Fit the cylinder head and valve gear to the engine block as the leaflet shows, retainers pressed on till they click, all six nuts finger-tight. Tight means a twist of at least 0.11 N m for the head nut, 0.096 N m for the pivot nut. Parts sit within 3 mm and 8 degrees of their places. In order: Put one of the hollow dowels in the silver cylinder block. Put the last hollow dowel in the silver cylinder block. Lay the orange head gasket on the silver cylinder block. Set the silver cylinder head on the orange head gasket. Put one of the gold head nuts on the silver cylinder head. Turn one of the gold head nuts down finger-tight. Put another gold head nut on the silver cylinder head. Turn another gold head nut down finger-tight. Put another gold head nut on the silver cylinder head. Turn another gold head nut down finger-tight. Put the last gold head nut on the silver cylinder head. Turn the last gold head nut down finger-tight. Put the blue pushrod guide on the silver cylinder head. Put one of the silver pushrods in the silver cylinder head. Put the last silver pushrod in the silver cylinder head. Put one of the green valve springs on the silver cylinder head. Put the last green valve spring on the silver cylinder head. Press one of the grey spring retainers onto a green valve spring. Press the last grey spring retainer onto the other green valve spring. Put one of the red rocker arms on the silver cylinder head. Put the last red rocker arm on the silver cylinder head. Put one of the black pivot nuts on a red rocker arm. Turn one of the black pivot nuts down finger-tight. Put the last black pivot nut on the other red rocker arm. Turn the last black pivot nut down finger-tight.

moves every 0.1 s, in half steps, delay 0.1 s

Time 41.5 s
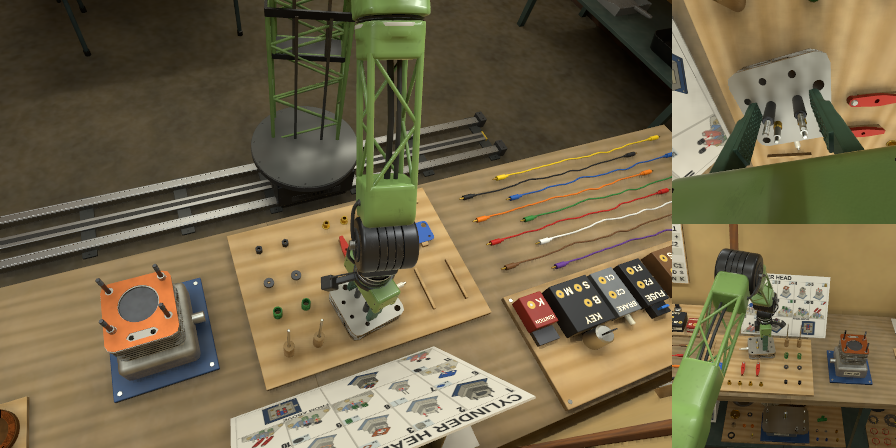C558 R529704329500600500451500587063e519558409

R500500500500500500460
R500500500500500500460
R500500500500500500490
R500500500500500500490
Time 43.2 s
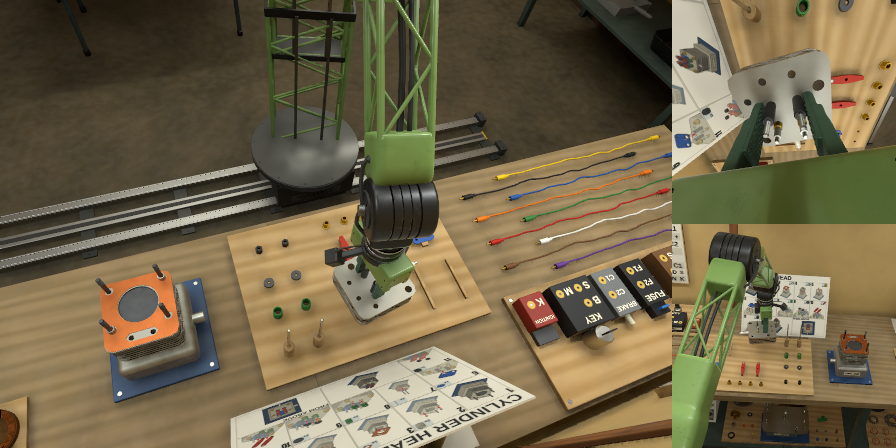C558 R529677329500600500452500587047e518542416

R482404497499492498500
R461428492500486500500
R434450486500474500500
R411464481500464500500
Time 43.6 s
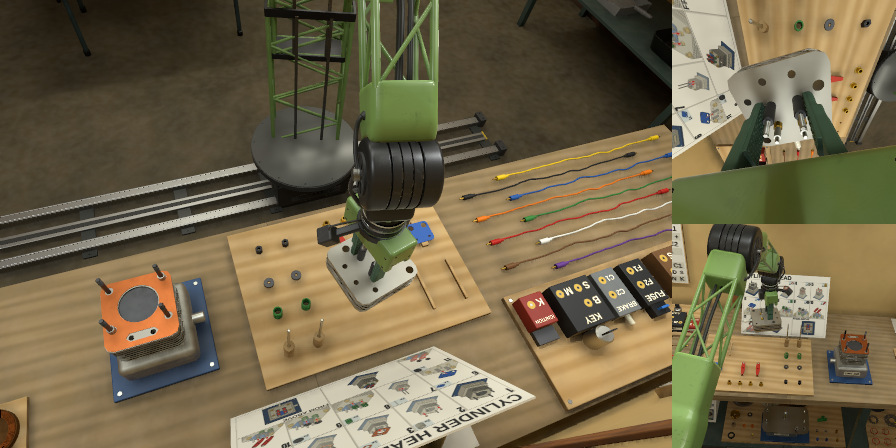C558 R523660328500600500444500583047e514531422

R397468482500460500500
R397470482500458500500
R398470479499458498500
R396470480500458500500
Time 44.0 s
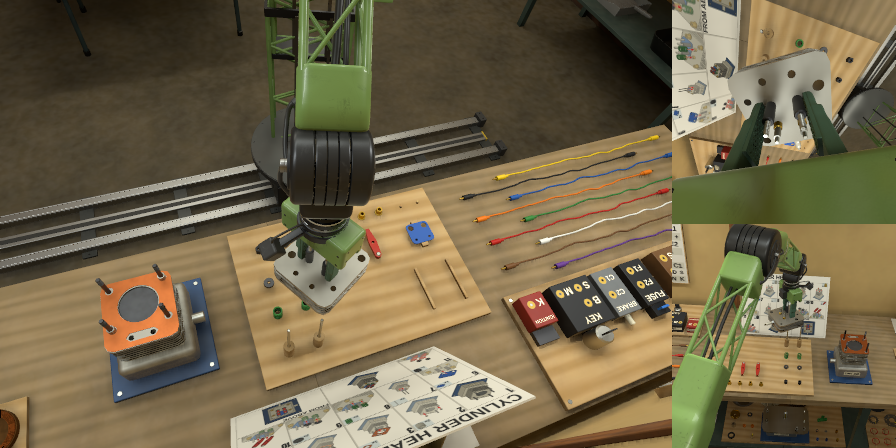C558 R501654324500600500421500561047e502529422

R394470480500458500500
R396472480500458500500
R396476478500458500500
R394484480500458500500
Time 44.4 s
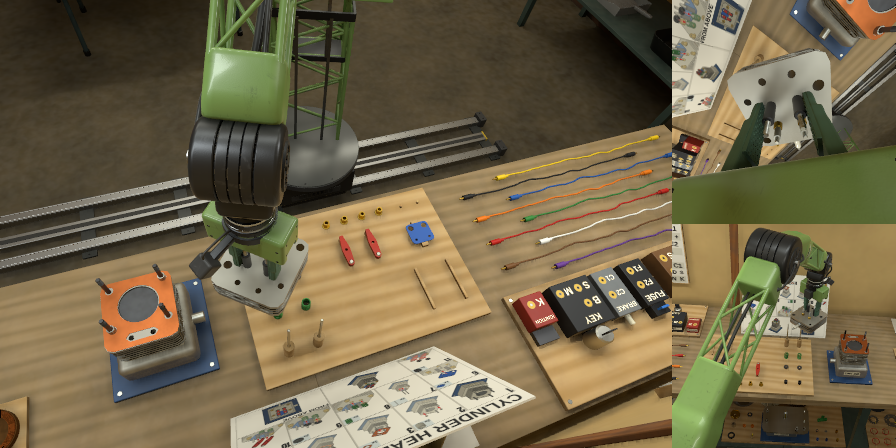C558 R478648319500600500406500533047e488531421

R394490480500458500500
R394494480500456500500
R396502480500456500500
R396512480500458500500
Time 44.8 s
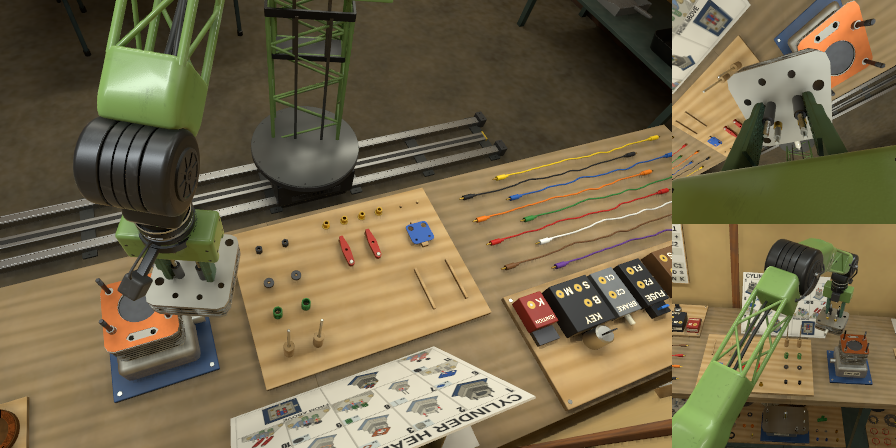C558 R455647314500600500400500500047e474537420

R403522482500462500500
R412528483500466500500
R435522490500474500500
R462512494500484500500
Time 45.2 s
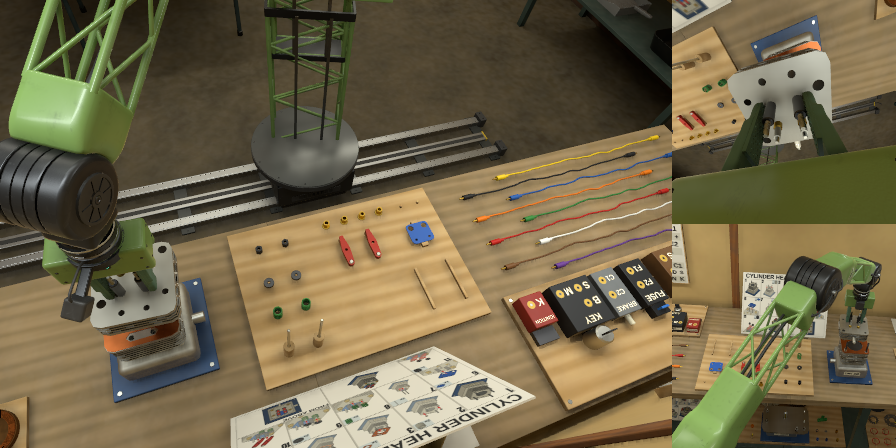C558 R435653310501600500404501472047e461548416

R484500497
R496496501501498502500
hold
hold
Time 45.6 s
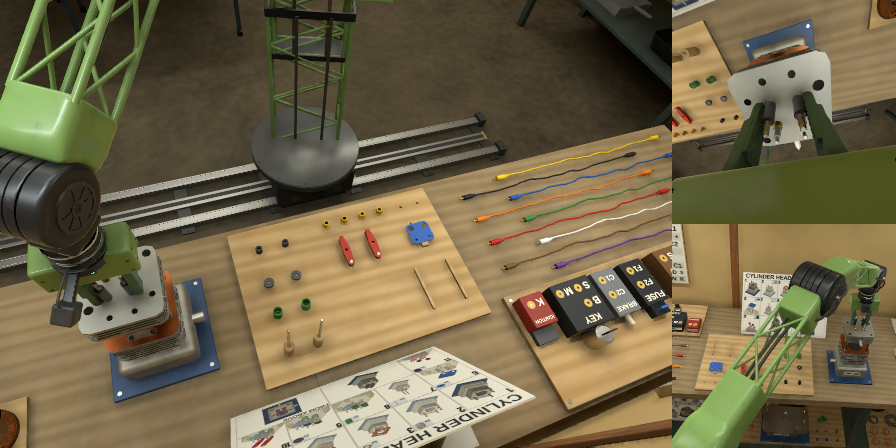C558 R431655310500600500406500467047e458551415

hold
hold
R500502500
R500508500
R501512502
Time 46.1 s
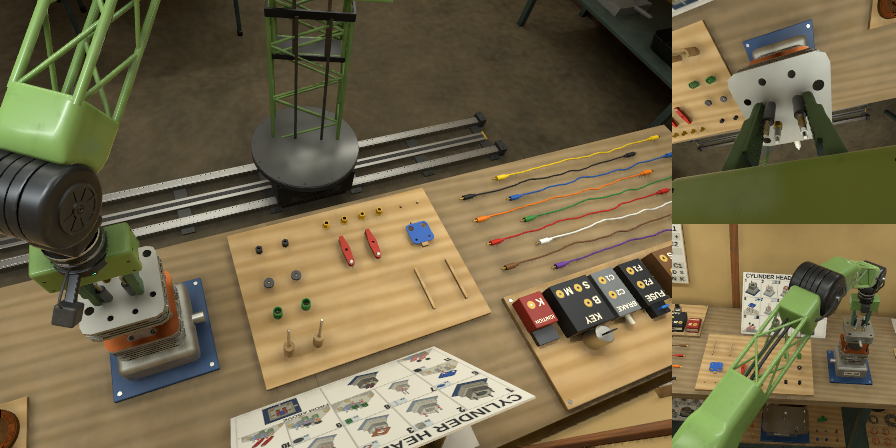C558 R431656310500600499406500467047e458552415

R501514502
R501524502
R500534500
R501526502
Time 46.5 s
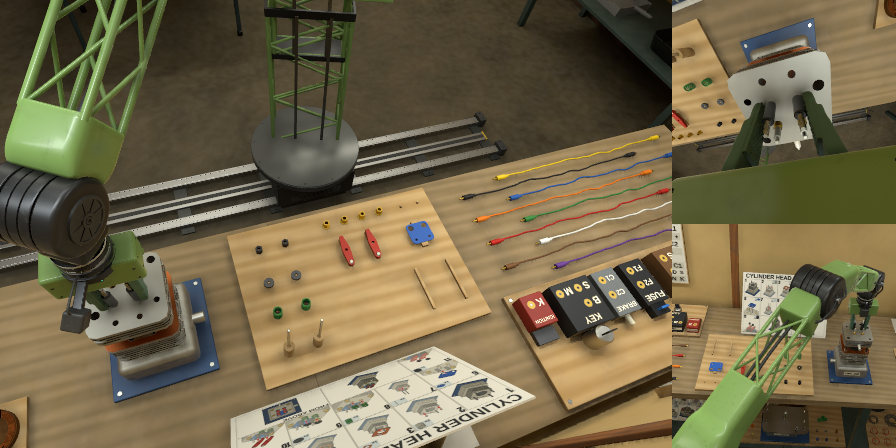C558 R431663310500600500406500467047e458555414

R501512502
R501506502
R500506500
R500504500
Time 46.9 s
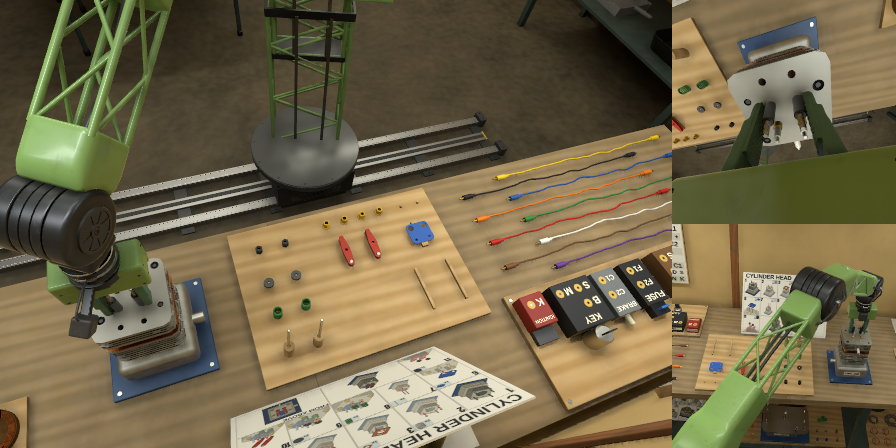C558 R432667310500600500406500467047e458557413

R501502502
hold
hold
hold
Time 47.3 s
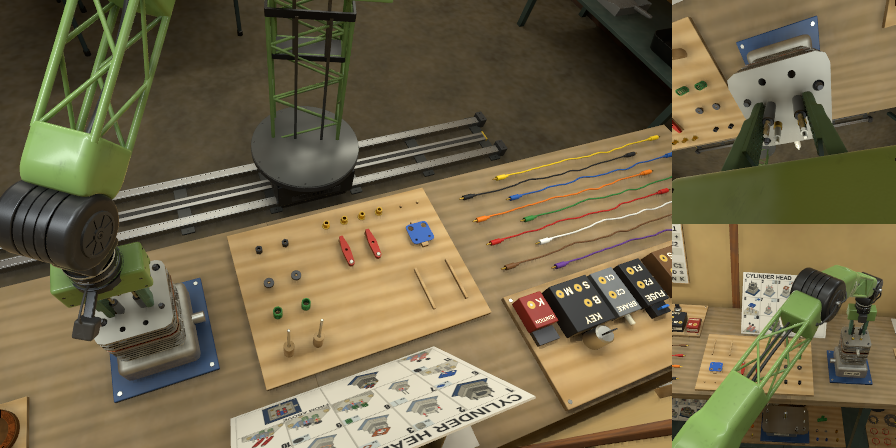C558 R432668310500600500406500467047e458558413

hold
R500498500
R500502500
R500504500
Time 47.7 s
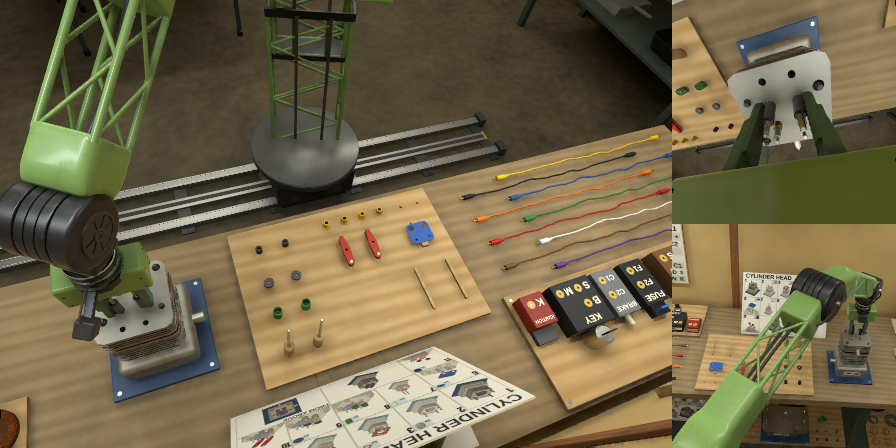C558 R432668310500600500406500467047e458558413

R501502502
hold
R500500500500500500515
R500498500500500500508
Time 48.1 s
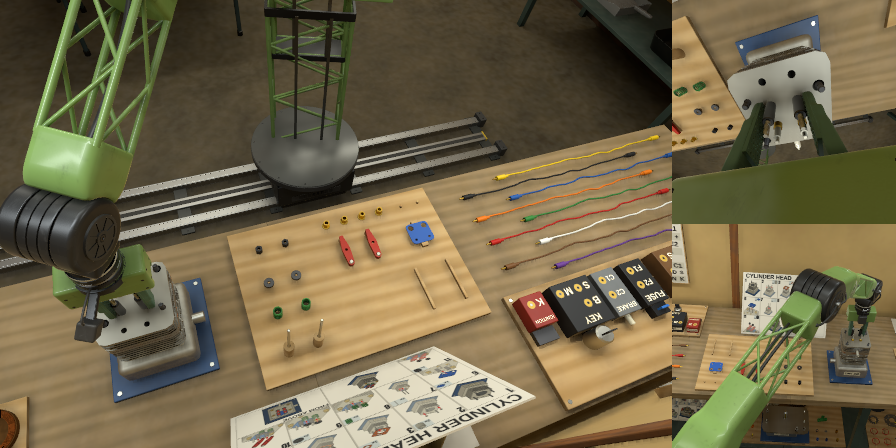C558 R432670310500600500406500467047e458559412

hold
R501498502
hold
hold
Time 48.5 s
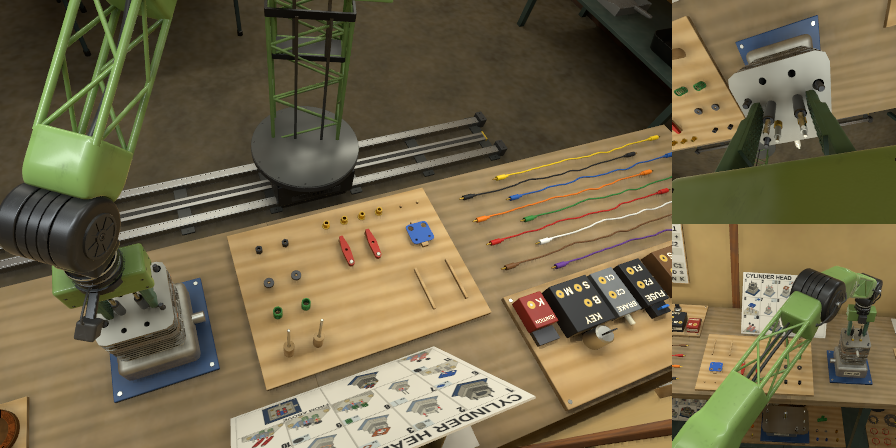C558 R432669310500600500406500467055e458558412

R500486500
R500466500
R500436500
R501418502
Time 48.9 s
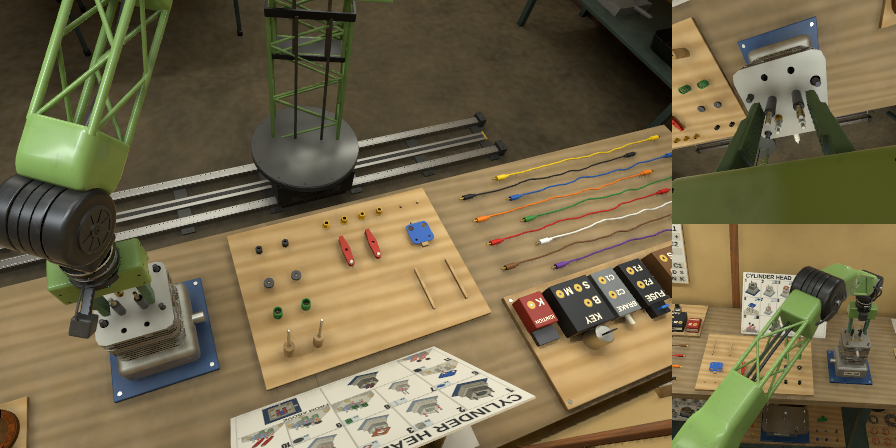C558 R432664310500600500406500467055e458556413

R508416506
R520428515502500499469
R542458530
R564484546
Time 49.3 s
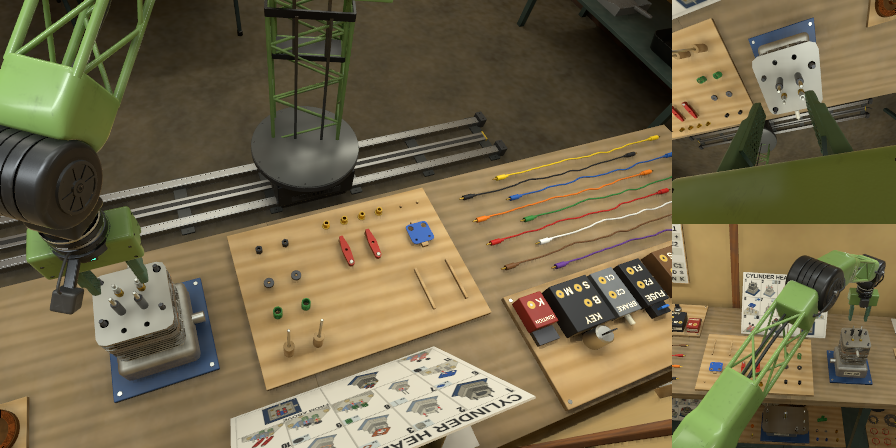C558 R435647312500600500406500467047e460546417

R578504558
R584518561
R584532561
R583538559
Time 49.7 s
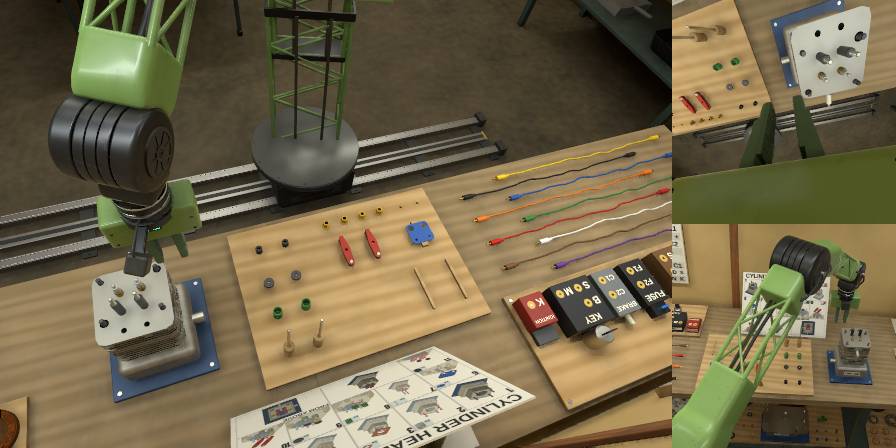C558 R454651326500600500406500467024e472529425

R580542557
R580544557
R581542559
R583540559
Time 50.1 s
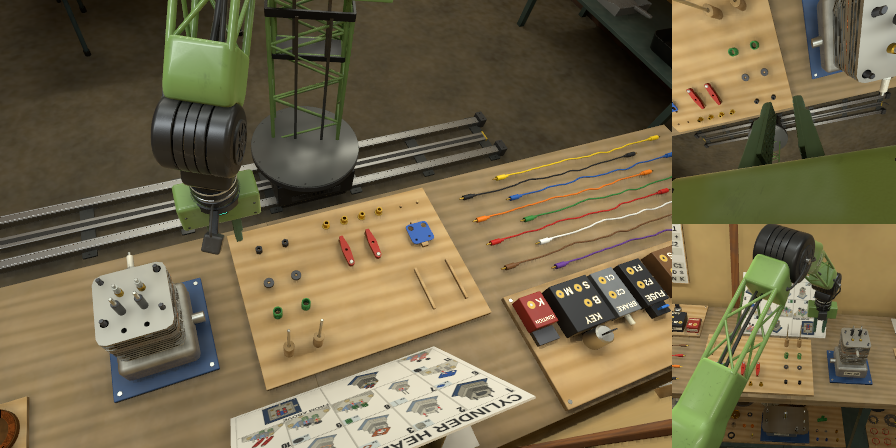C558 R470659337500600500406500467024e479524427

R581542559
R580544557
R580542557
R580540557
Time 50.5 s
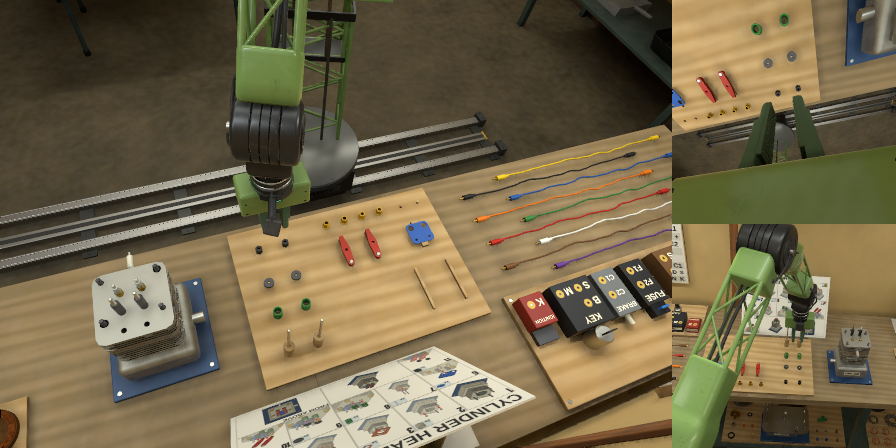C558 R487668350500600500406500467024e489520428

R581542559
R581544559
R581544559
R580542557
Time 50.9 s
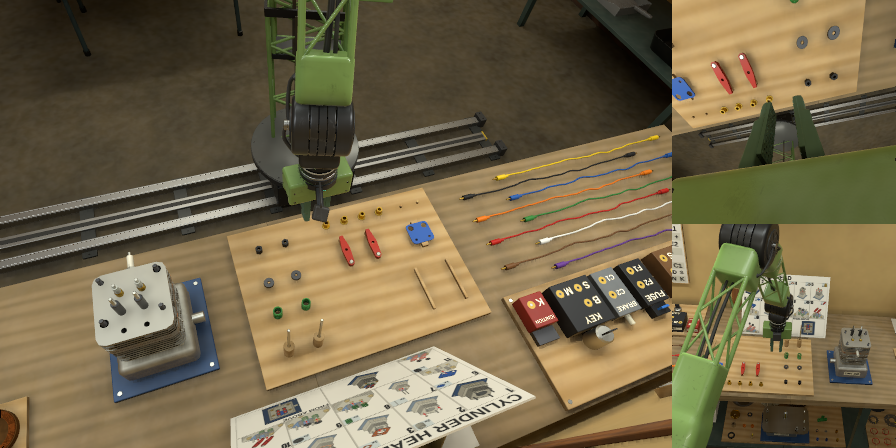C558 R505678363500600500406500467024e501519429

R580542557
R581542559
R581544559
R580542557
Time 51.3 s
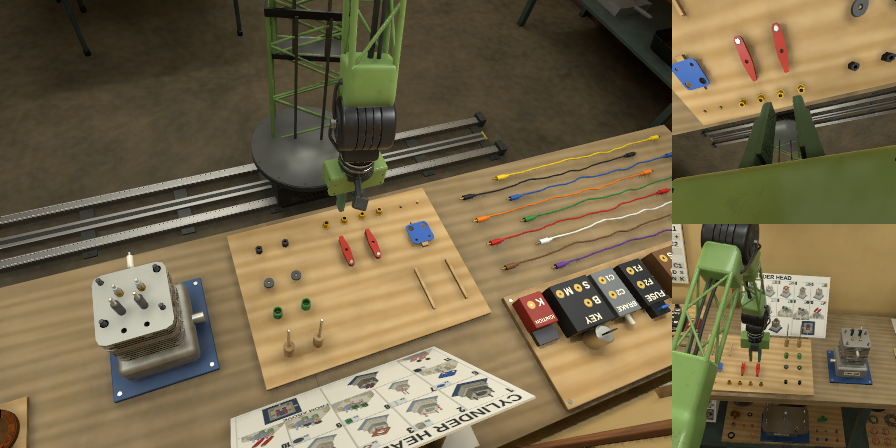C558 R523687376500600500406500467024e514521429

R580544557
R575546555500498500500
R558556542
R537564528
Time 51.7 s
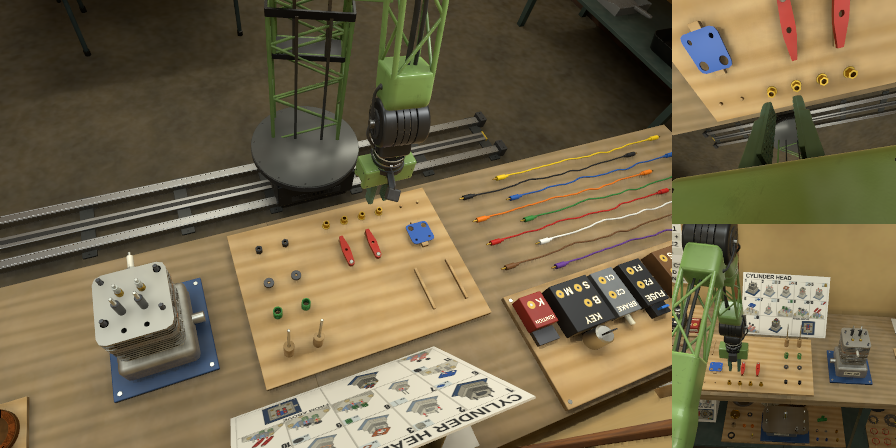C558 R540697388500600500406500466024e529525428

R516558511
R505540503
R501518502
R500506500
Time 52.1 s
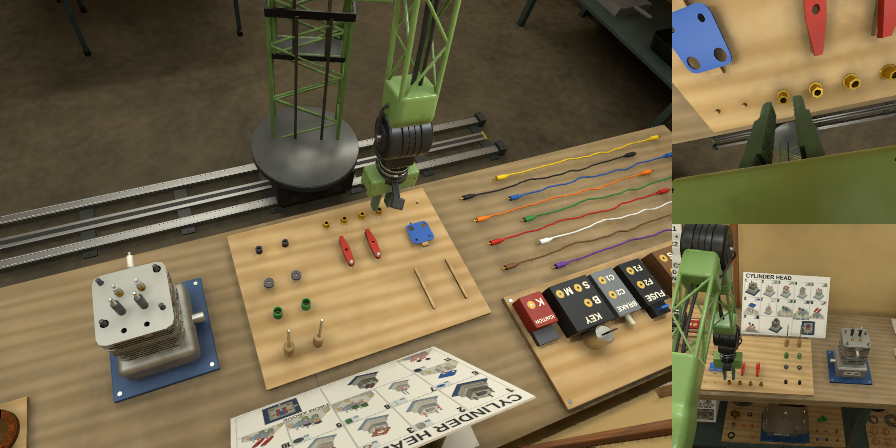C558 R543708391500600500406500466024e534534424

hold
hold
R500510500
R503522501
R502528499
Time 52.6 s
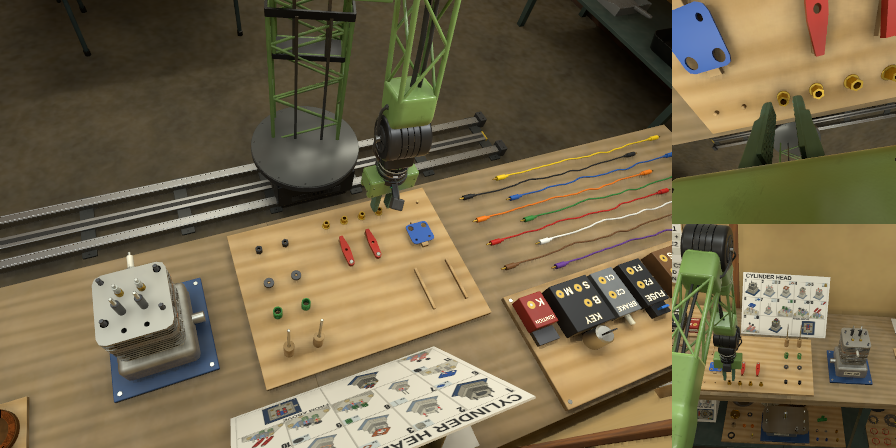C558 R543709391500600500406500466024e535535423

R500526500
R498516501
hold
hold
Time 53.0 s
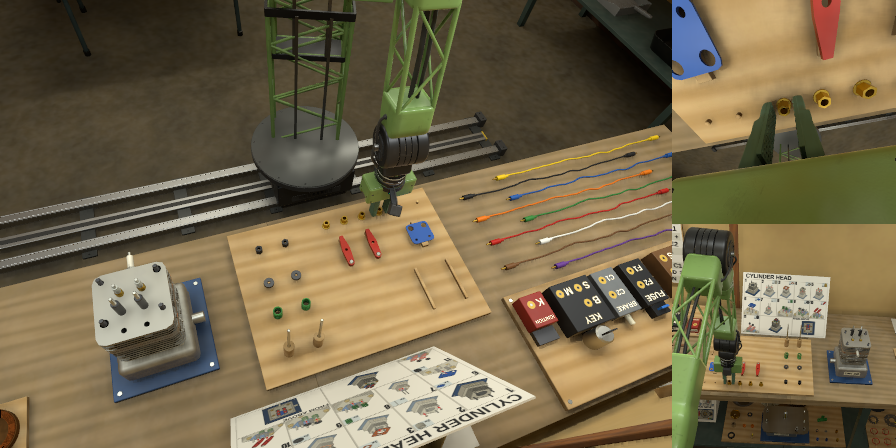C558 R543714390500600500406500466024e535540421

R500500500500500500476
R500500500
hold
hold
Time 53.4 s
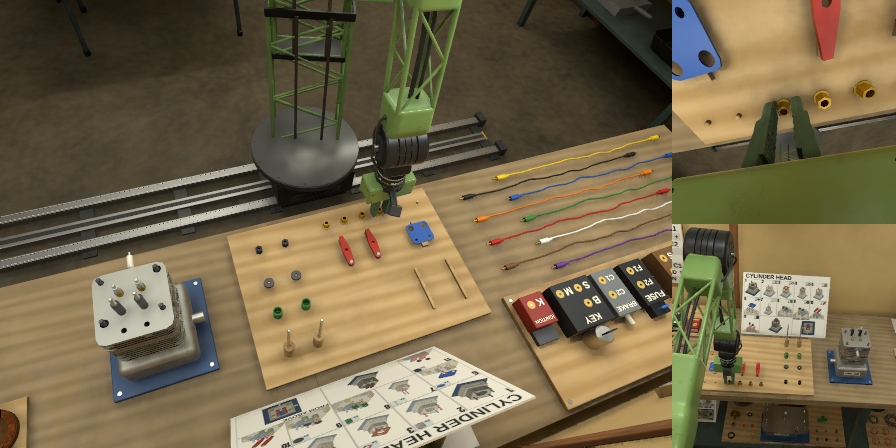C558 R543715390500600500406500466014e535540421

hold
hold
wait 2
R500486500
R499472498
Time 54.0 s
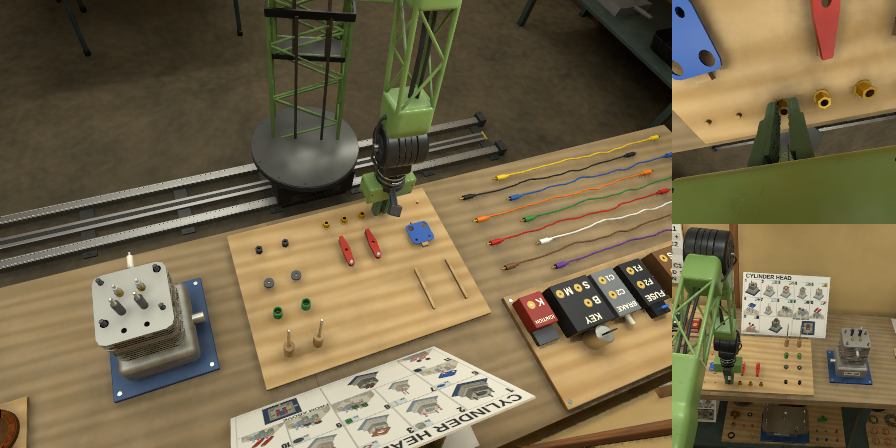C558 R543714391500600500406500466012e535540421

R489462493500492500500
R474462485500482500500
R450464470500470500500
R432464460500458500500
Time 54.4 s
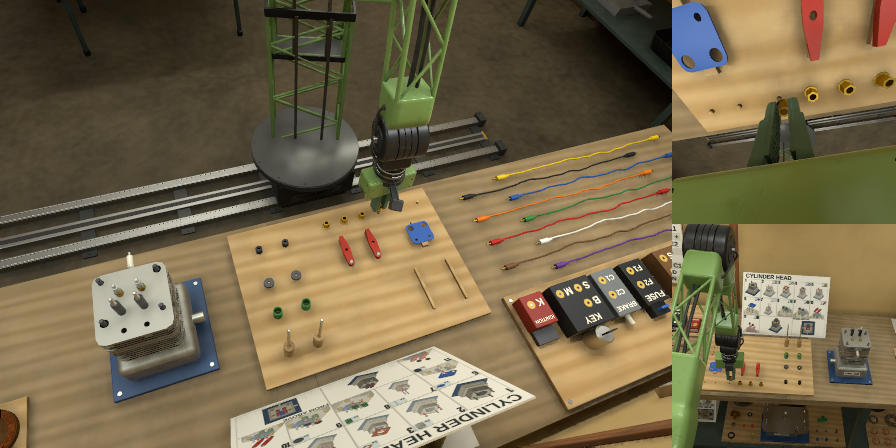C558 R541707389500600500408500460012e532534424

R419466453500450500500
R416466450500448500500
R416464450500448500500
R416462450500446500500
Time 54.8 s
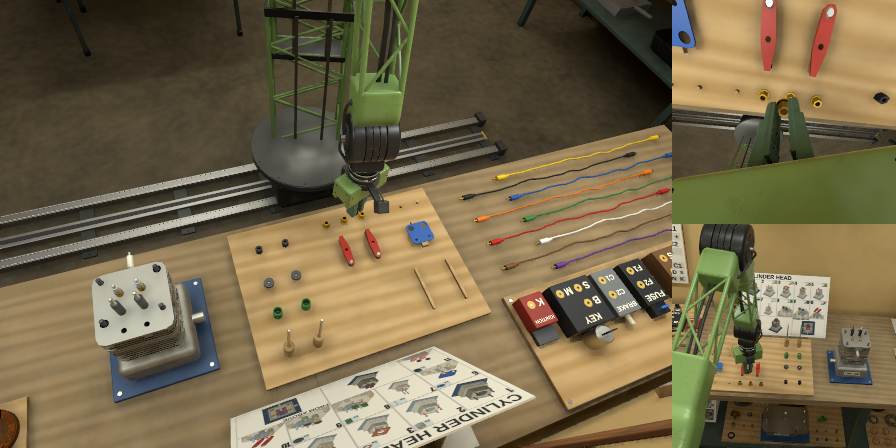C558 R524699379501600500428500431012e517530423

R416464450501446502500
R416464450499446503500
R416464450498448501500
R414464451500448500500
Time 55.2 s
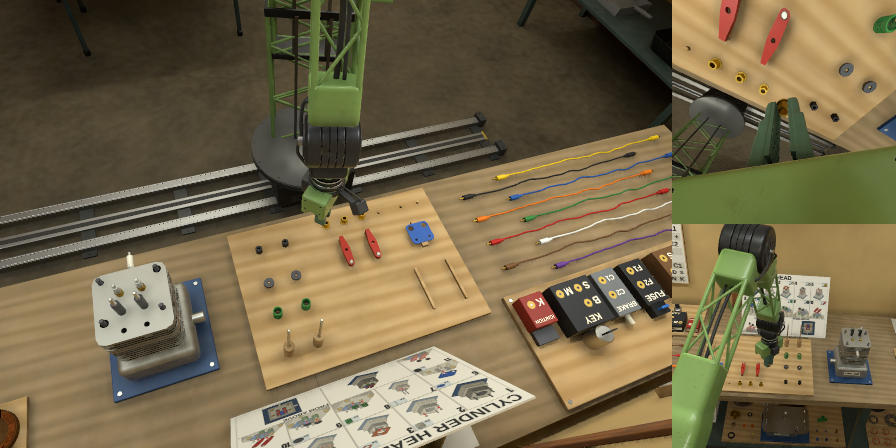C558 R506691368500600500462500408012e503527424

R416464450500446500500
R418464449500446500500
R416462450498448501500
R416464450498448501500
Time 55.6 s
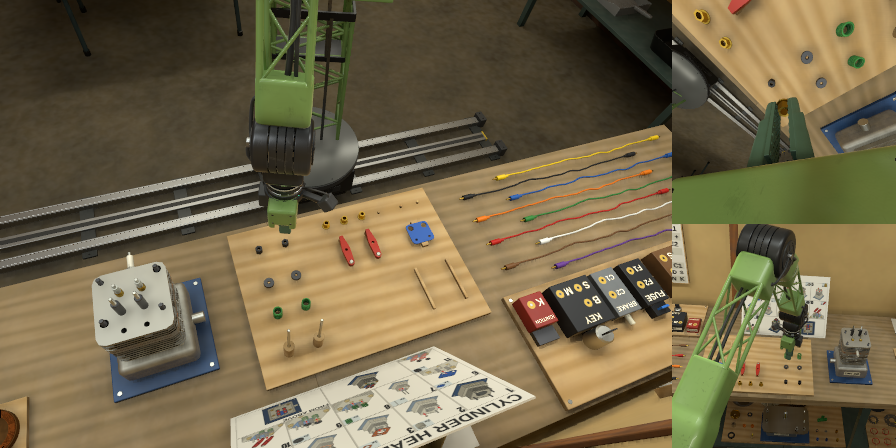C558 R485682356500600500506500400012e487526425

R416464450500446500500
R416464450500446500500
R416466450500448500500
R416466450498448501500
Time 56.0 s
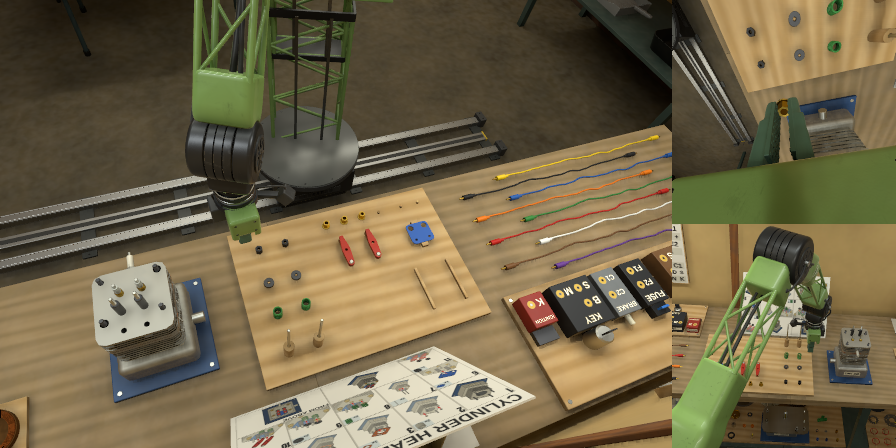C558 R469675346500600500541500409012e478527425

R416466450498446501500
R416466450500446500500
R418472451500448500500
R424482456498452501500
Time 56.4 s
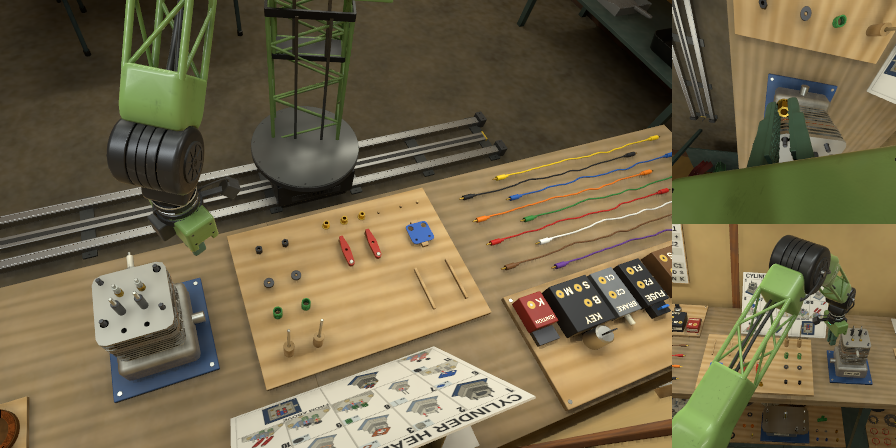C558 R448667334501600501577500436012e465534423

R443490468498466501500
R465496478498478501500
R484500491
R495502497
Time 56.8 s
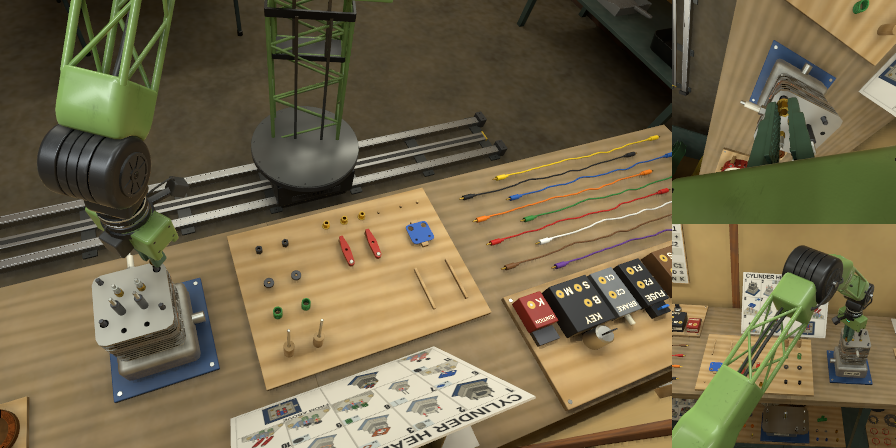C558 R437665328500600500590500456012e460538422

R500500500501500502500
R502500499
R502500499500500500500
R500500500
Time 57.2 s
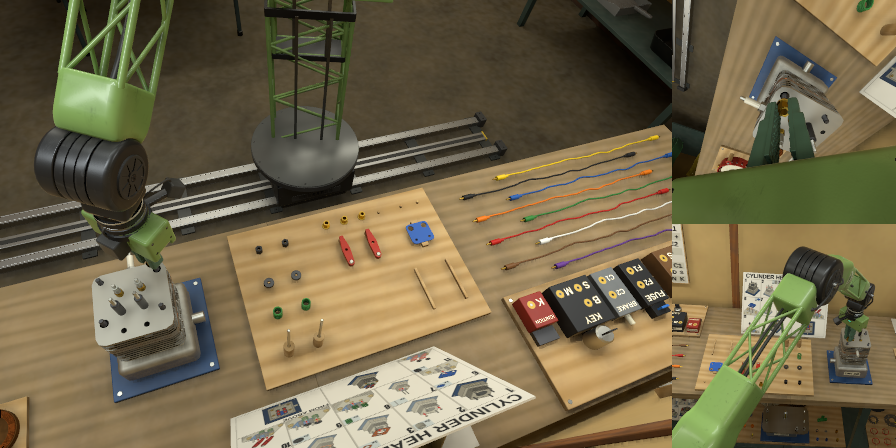C558 R437665328500600500590500456012e461538421

R500506500
R502514499
R502518499
R500516500
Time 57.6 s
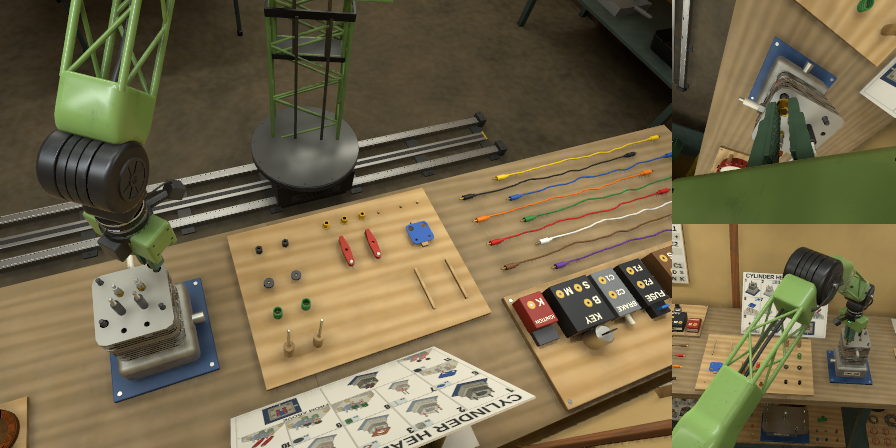C558 R437667328500600500590500456012e460540421

R500514500
R500514500
hold
hold
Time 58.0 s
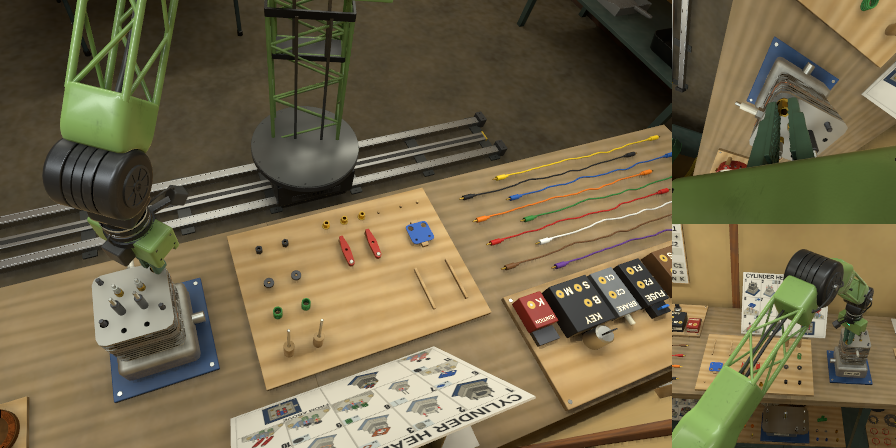C558 R437670328500600500590500456012e460541420

hold
R500502500500534500500
R500502500500568500500
R500502500500580500500
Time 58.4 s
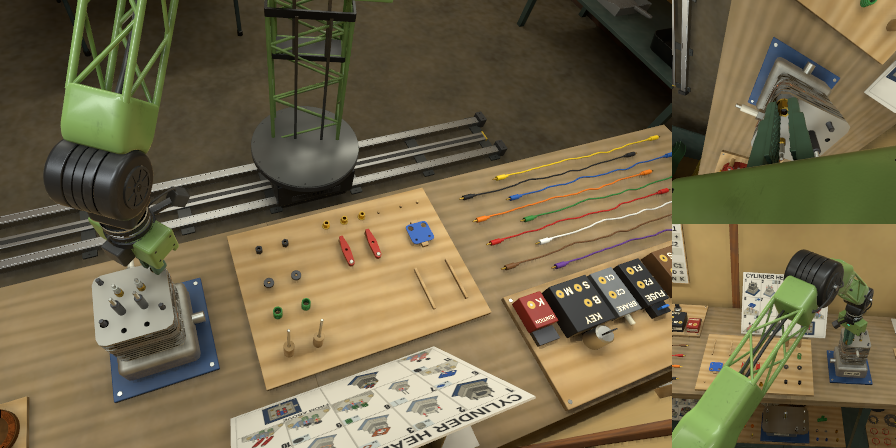C558 R437670328500600500581500441012e460541420

R500502500500582500500
R500502500500582500500
R500502500500582500500
R500502500500582500500
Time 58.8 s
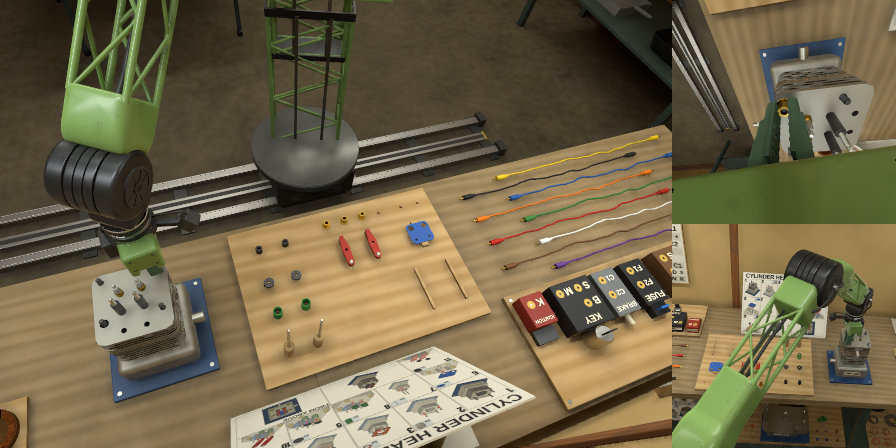C558 R437670328500600500531500405012e460541420

R500502500500582500500
R500502500500582500500
R500502500500582500500
R500502500500582500500
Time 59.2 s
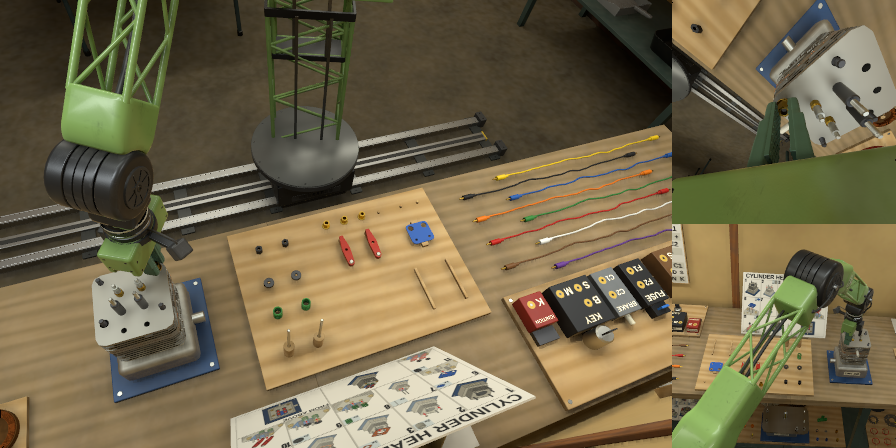C558 R437670327500600500477500403012e460541420

R500502500500582500500
R500502500500582500500
R500502500500582500500
R500502500500580500500
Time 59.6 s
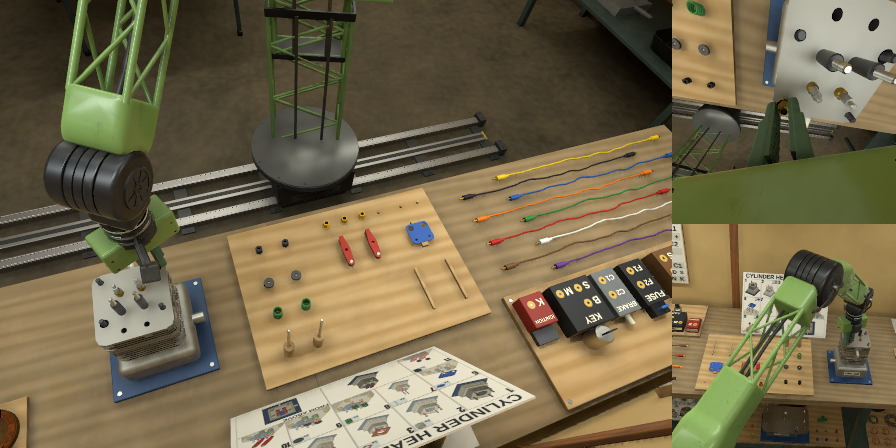C558 R437670327500600500425500434012e460541420

R500500500500580500500
R500500500500582500500
R500500500500582500500
R500500500500582500500
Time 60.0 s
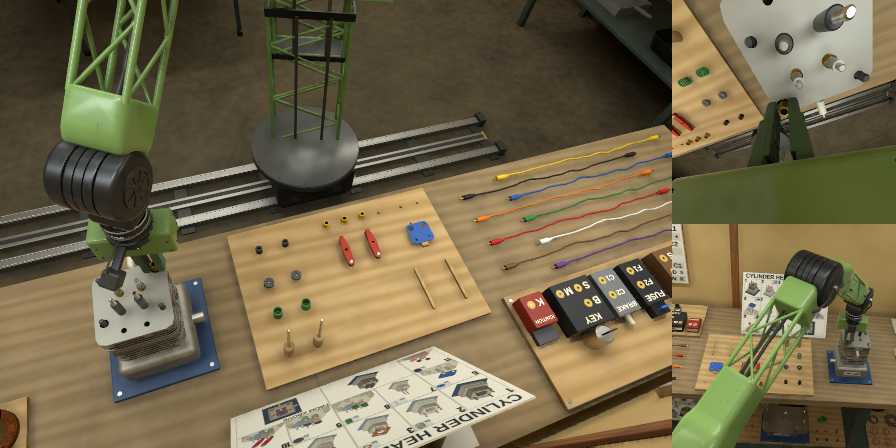C558 R437670327500600500400500490012e460541420

R500500500500582500500
R501500502500582500500
R501500502500582500500
R501500502500582500500
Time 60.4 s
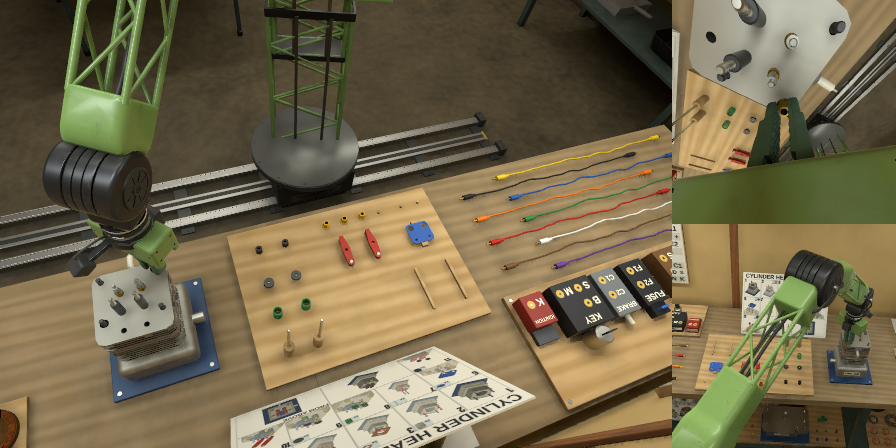C558 R437670327500600500414500550012e460541420

R500500500500582500500
R502500499500582500500
R502500499500580500500
R502500499500580500500
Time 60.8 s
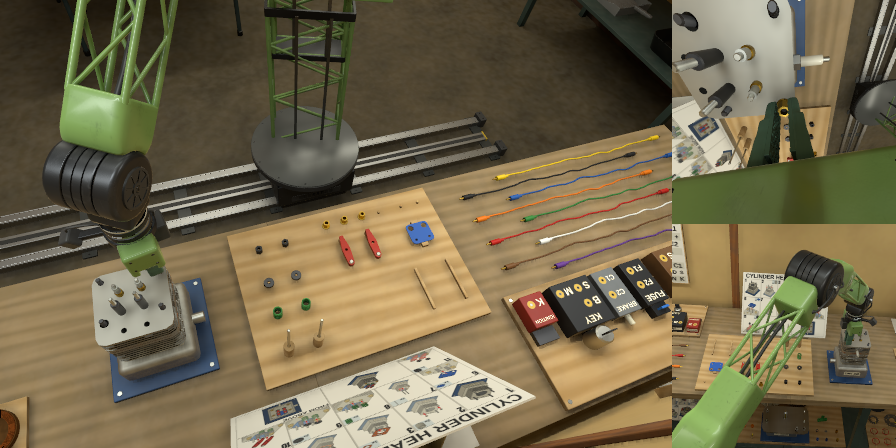C558 R437670327500600500459500591012e460541420

R500500500500582500500
R500500500500582500500
R502500499500582500500
R502500499500582500500
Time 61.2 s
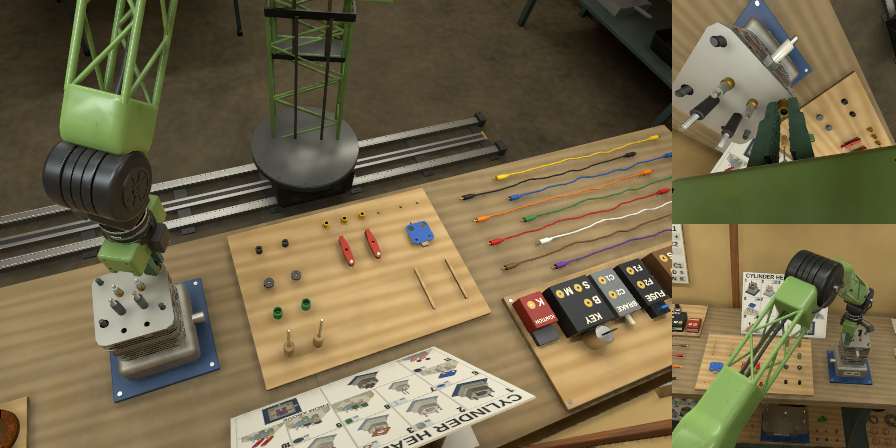C558 R437670328500600500520500598012e460541420

R502500499500582500500
R502500499500582500500
R502500499500582500500
R502500499500582500500
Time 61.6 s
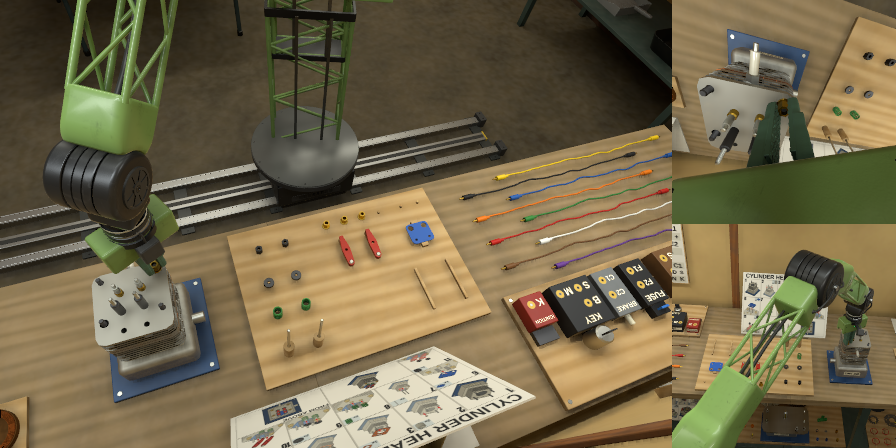C558 R437670328500600500573500568012e460541420

R502500499500582500500
R502500499500582500500
R502500499500570500500
R500500500500540500500
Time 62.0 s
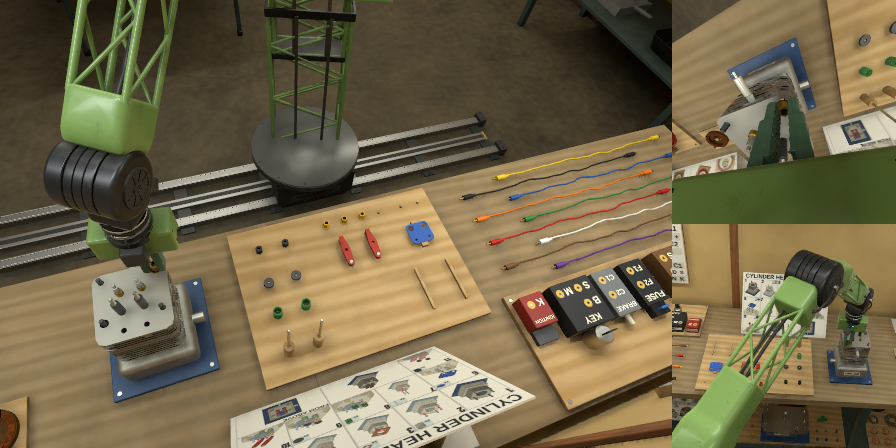C558 R437670328500600500599500512012e460541420

hold
hold
R502500499500500500514
R502500499500500500505
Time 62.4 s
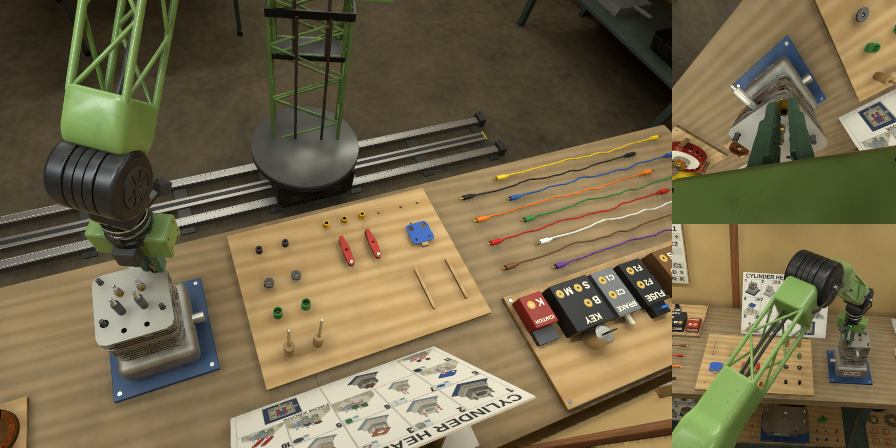C558 R437670328500600500600500495012e460541420

hold
hold
hold
R500500500500476500500
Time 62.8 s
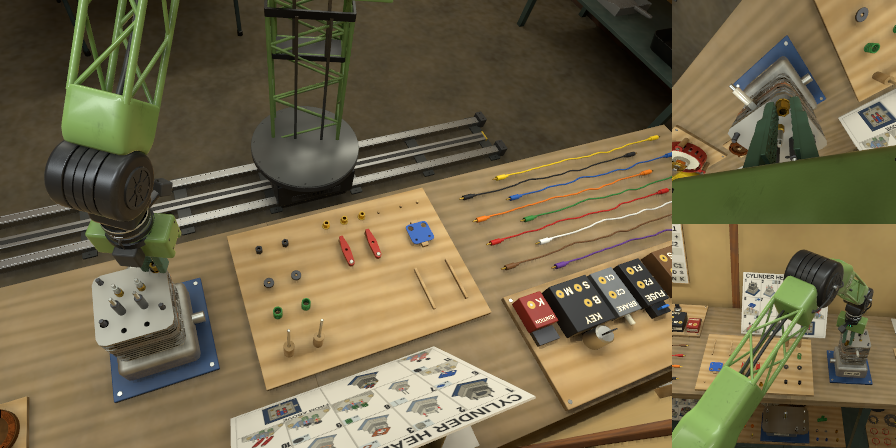C558 R437670328500600500600500495017e460541420

R500500500500442500500
R500500500500422500500
R500500500500418500500
R500500500500418500500
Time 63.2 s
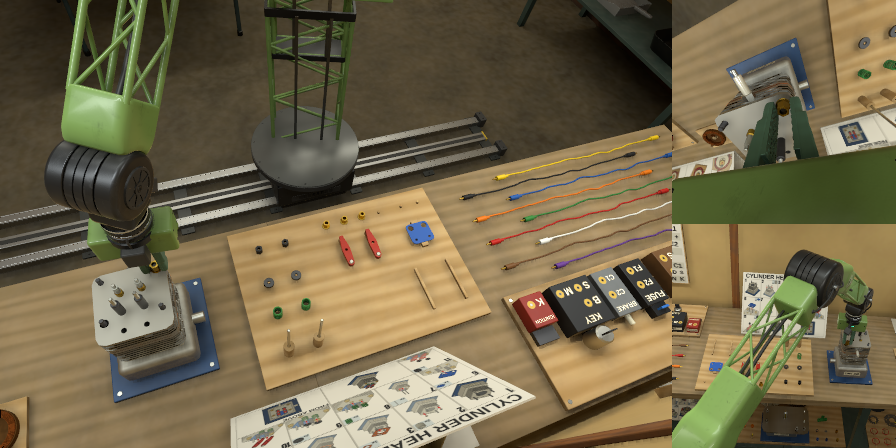C558 R437670328500600500595500531017e460541420

R500500500500418500500
R500500500500418500500
R500500500500418500500
R500500500500418500500
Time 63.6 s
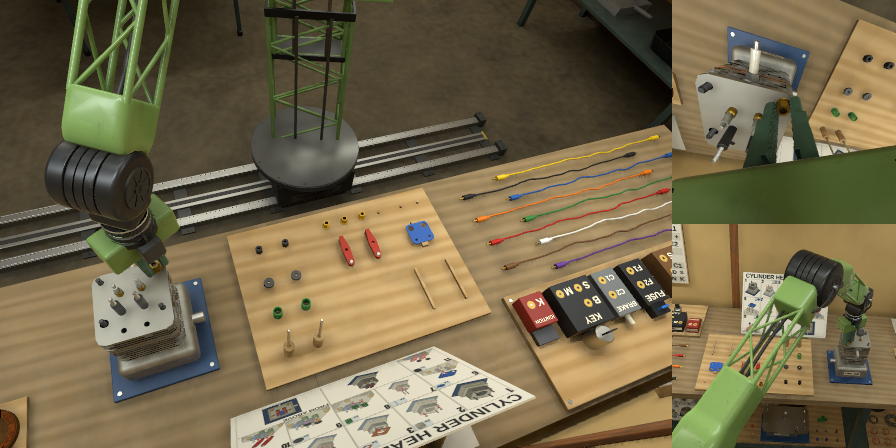C558 R437670328500600500559500580017e460541420

R500500500500418500500
R500500500500418500500
R498500501500418500500
R498500501500418500500
